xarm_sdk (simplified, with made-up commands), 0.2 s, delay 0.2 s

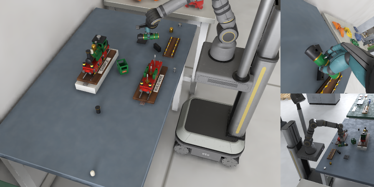R 471 88 115, 0 0 -100, 38 -93 0, 25, tips 13 21 104, 21 59 105, 5 59 105. Base. Camera 117 1343 1061, 21 -64 -74, -95 -30 -1
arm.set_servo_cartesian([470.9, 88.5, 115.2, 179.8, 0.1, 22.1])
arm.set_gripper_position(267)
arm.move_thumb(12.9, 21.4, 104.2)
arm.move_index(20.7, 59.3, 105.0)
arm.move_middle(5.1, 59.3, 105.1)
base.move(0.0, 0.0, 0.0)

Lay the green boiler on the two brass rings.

arm.set_servo_cartesian([445.8, 164.2, 141.5, 179.9, 0.1, 43.3])
arm.set_gripper_position(110)
arm.move_thumb(14.8, 43.4, 96.3)
arm.move_index(19.1, 47.5, 102.0)
arm.move_middle(5.3, 47.4, 101.0)
base.move(0.0, -0.1, 0.0)
